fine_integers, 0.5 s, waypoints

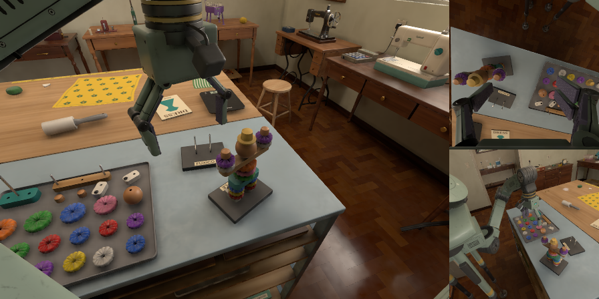R 500 -123 1144, 0 0 -100, -10 99 0, 109. Base. Camera 231 -41 1338, 67 -37 -64, -48 -88 0
49986,-12282,114416,1637,-31356,15,10931,0,0,0

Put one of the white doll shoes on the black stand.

56919,-6610,109007,11927,-29116,2,4735,0,20,1
